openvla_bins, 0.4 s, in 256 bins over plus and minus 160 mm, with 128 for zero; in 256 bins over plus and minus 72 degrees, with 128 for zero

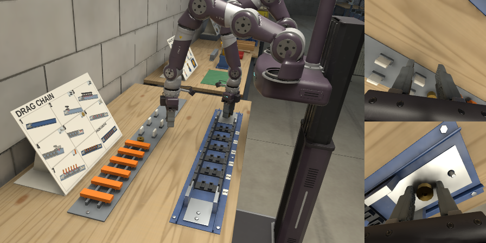R 233 -38 1551, -8 90 44, 59 -31 74, 41. L -52 0 1304, -7 90 44, 14 44 -89, 42. Base. Camera 656, 7 -90 -44

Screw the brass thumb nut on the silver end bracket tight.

128 127 128 128 128 128 3 128 128 128 128 128 128 113 128 128 128
